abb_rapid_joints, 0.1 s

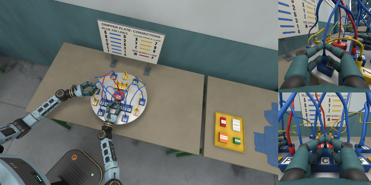R joints 50 27 -82 81 120 36 29, 647 -17 940, 91 42 3, 42 -91 2, 0, tips 18 -5 130, 19 8 131, -19 13 131, -19 -10 130. L joints 14 17 -7 79 111 -31 -2, 643 175 931, 82 -57 4, -57 -82 -2, 1, tips 18 7 132, 19 -10 131, -19 -12 131, -19 10 131. Torso joints 702. Base. Camera 410 -319 1939, 36 21 -91, 62 -78 7
T_ROB_R: MoveAbsJ [50.1,27.2,-82.1,81.4,119.7,35.9,29.2], vmax, fine, tool0;
T_ROB_R: g_MoveTo 0.0;
T_ROB_R: Set_thumb [17.9,-4.6,130.4];
T_ROB_R: Set_index [18.6,7.5,130.8];
T_ROB_R: Set_middle [-18.6,12.6,130.8];
T_ROB_R: Set_ring [-18.6,-9.8,130.3];
T_ROB_L: MoveAbsJ [13.7,17.0,-7.3,79.2,110.5,-31.4,-2.2], vmax, fine, tool0;
T_ROB_L: g_MoveTo 0.5;
T_ROB_L: Set_thumb [18.4,7.0,131.6];
T_ROB_L: Set_index [18.6,-9.7,131.1];
T_ROB_L: Set_middle [-18.6,-12.4,130.8];
T_ROB_L: Set_ring [-18.6,10.2,130.7];
Set_torso [702.1];
Set_base [0.0,0.0,0.0];

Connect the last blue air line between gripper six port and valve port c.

T_ROB_R: MoveAbsJ [51.0,27.3,-83.3,81.3,120.8,36.1,29.3], vmax, fine, tool0;
T_ROB_R: g_MoveTo 3.3;
T_ROB_R: Set_thumb [18.9,-15.6,131.3];
T_ROB_R: Set_index [18.6,15.5,130.8];
T_ROB_R: Set_middle [-18.6,15.6,130.8];
T_ROB_R: Set_ring [-18.6,-14.8,131.3];
T_ROB_L: MoveAbsJ [13.8,17.4,-7.6,79.2,110.2,-31.2,-1.3], vmax, fine, tool0;
T_ROB_L: g_MoveTo 2.7;
T_ROB_L: Set_thumb [18.4,15.0,130.6];
T_ROB_L: Set_index [18.6,-14.7,131.1];
T_ROB_L: Set_middle [-18.6,-15.4,130.8];
T_ROB_L: Set_ring [-18.6,15.2,130.7];
Set_base [-0.1,0.2,0.0];
